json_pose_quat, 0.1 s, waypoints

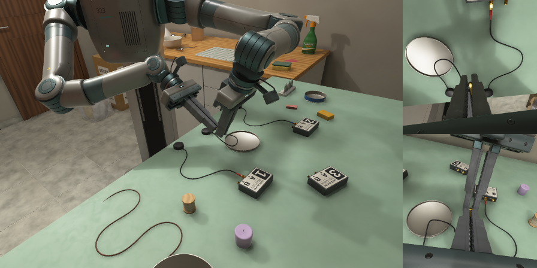R 534 369 99, 51 68 -52, 82 -58 4, 3. L 553 395 94, -24 -28 -93, 81 -59 -3, 8. Camera 1173 390 486, -84 -7 -54, -5 100 -6
{"right": {"position": [0.534, 0.369, 0.099], "rotation": [0.208, -0.770, -0.411, -0.441], "gripper": 0.003}, "left": {"position": [0.553, 0.395, 0.094], "rotation": [0.071, 0.874, 0.448, -0.176], "gripper": 0.008}}

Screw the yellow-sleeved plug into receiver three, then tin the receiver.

{"right": {"rotation": [0.204, -0.772, -0.411, -0.440], "gripper": 0.000}, "left": {"rotation": [0.071, 0.874, 0.448, -0.175], "gripper": 0.020}}
